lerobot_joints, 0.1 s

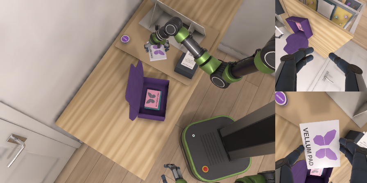R joints 56 9 104 26 -84 134, 381 -597 973, -3 -5 -100, -99 14 3, 90, tips 0 -52 145, 12 54 147, -12 55 146. L joints -8 0 116 2 -83 -96, 534 56 1020, 25 -71 -66, 53 67 -52, 40, tips 0 29 146, 12 -28 146, -12 -28 146. Torso joints 725. Base. Camera 657 26 2144, -8 -32 -94, -97 26 0
{"right_j1.pos": 56.4, "right_j2.pos": 9.0, "right_j3.pos": 103.5, "right_j4.pos": 26.4, "right_j5.pos": -83.6, "right_j6.pos": 134.3, "right_grip.pos": 71, "right_thumb_x.pos": 0.0, "right_thumb_y.pos": -52.4, "right_thumb_z.pos": 145.4, "right_index_x.pos": 11.5, "right_index_y.pos": 54.2, "right_index_z.pos": 146.8, "right_middle_x.pos": -11.5, "right_middle_y.pos": 54.6, "right_middle_z.pos": 146.2, "left_j1.pos": -8.5, "left_j2.pos": -0.1, "left_j3.pos": 115.6, "left_j4.pos": 1.7, "left_j5.pos": -82.6, "left_j6.pos": -95.7, "left_grip.pos": 31, "left_thumb_x.pos": 0.0, "left_thumb_y.pos": 29.0, "left_thumb_z.pos": 145.5, "left_index_x.pos": 11.5, "left_index_y.pos": -27.8, "left_index_z.pos": 146.5, "left_middle_x.pos": -11.5, "left_middle_y.pos": -27.7, "left_middle_z.pos": 146.4, "t1.pos": 725.0, "forward.pos": 0.0, "left.pos": 0.0, "turn_left.pos": 0.0}

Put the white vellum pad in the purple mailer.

{"right_j1.pos": 53.7, "right_j2.pos": 4.4, "right_j3.pos": 114.6, "right_j4.pos": 33.7, "right_j5.pos": -94.9, "right_j6.pos": 128.3, "right_grip.pos": 60, "right_thumb_x.pos": 0.0, "right_thumb_y.pos": -36.4, "right_thumb_z.pos": 145.4, "right_index_x.pos": 11.5, "right_index_y.pos": 38.5, "right_index_z.pos": 147.0, "right_middle_x.pos": -11.5, "right_middle_y.pos": 43.5, "right_middle_z.pos": 146.6, "left_j1.pos": -8.5, "left_j2.pos": -0.1, "left_j3.pos": 115.5, "left_j4.pos": 1.7, "left_j5.pos": -82.6, "left_j6.pos": -95.7, "left_grip.pos": 32, "left_thumb_x.pos": 0.0, "left_thumb_y.pos": 29.5, "left_thumb_z.pos": 145.3, "left_index_x.pos": 11.5, "left_index_y.pos": -27.2, "left_index_z.pos": 146.4, "left_middle_x.pos": -11.5, "left_middle_y.pos": -27.9, "left_middle_z.pos": 146.4, "t1.pos": 725.0, "forward.pos": 0.0, "left.pos": 0.1, "turn_left.pos": 0.0}
